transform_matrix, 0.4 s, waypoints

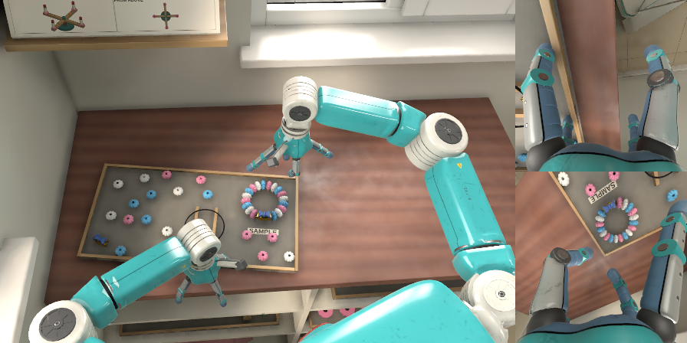R 517 -137 211, 0 0 -100, 97 -26 0, 32, tips 0 -23 124, 93 0 111, 0 22 123, -97 0 108. L 421 129 17, 2 0 -100, -97 -25 -2, 126, tips 0 73 123, 75 0 122, 0 -75 122, -73 0 123. Base. Camera 7 246 1080, 49 -29 -82, -46 -89 4
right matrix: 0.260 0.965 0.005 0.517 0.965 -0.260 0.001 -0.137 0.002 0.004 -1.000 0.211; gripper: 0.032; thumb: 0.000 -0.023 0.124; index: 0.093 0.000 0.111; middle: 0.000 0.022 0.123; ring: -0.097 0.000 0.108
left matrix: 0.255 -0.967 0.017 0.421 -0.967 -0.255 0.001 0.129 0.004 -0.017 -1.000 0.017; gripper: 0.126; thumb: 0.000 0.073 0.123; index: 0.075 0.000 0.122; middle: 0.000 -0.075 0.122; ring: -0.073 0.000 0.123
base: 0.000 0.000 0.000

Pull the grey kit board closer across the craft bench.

right matrix: 0.259 0.966 0.005 0.516 0.966 -0.259 0.001 -0.137 0.002 0.005 -1.000 0.211; thumb: 0.000 -0.023 0.123; index: 0.096 0.000 0.109; ring: -0.096 0.000 0.108
left matrix: 0.249 -0.969 0.007 0.417 -0.969 -0.249 0.007 0.130 -0.005 -0.009 -1.000 0.015; gripper: 0.118; thumb: 0.000 0.072 0.123; index: 0.067 0.000 0.125; middle: 0.000 -0.067 0.125
